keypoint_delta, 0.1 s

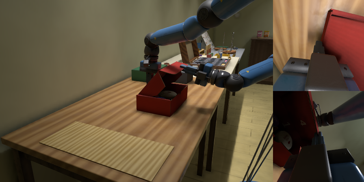R 207 214 978, -86 -20 47, 18 -98 -9, 2. L 58 319 1054, -6 100 3, 88 7 -48, 0. Base. Camera 396, -1 31 95, 100 2 0

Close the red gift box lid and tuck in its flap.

R489534505511446494516457492 L504504498505501498497500503 B500500500
